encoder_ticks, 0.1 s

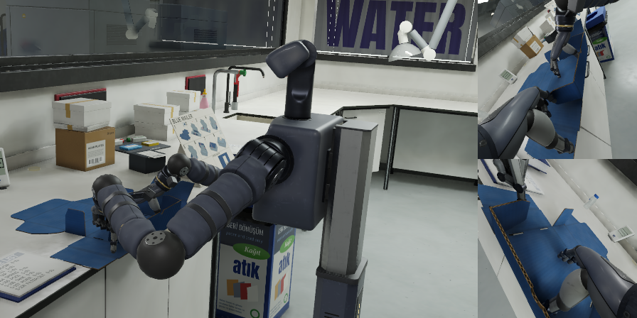R joints 46 18 -58 107 28 -82 37, 511 24 16, 2 1 -100, 87 49 2, 96, tips 16 -8 123, 21 105 124, 4 106 125, -12 107 121, -28 104 102. L joints 26 64 -29 118 82 -57 -18, 469 232 53, 7 -11 -99, -59 80 -13, 60, tips 15 5 125, 15 -97 126, 6 -44 74, -10 -40 66, -21 -39 60. Torso joints 714. Base. Camera -349 1374 622, 37 -90 -23, -92 -39 6
2571,2250,1386,3266,2366,1113,2468,96,16,-8,123,21,105,124,4,106,125,-12,107,121,-28,104,102,2344,2777,1719,3385,2984,1395,1840,60,15,5,125,15,-97,126,6,-44,74,-10,-40,66,-21,-39,60,714,0,0,2048

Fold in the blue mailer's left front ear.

2571,2246,1384,3247,2380,1108,2463,96,16,-8,124,21,105,124,4,100,127,-12,106,122,-29,104,102,2375,2721,1684,3419,2852,1376,1986,61,15,5,125,15,-98,125,6,-44,74,-10,-40,66,-21,-39,60,713,0,0,2048
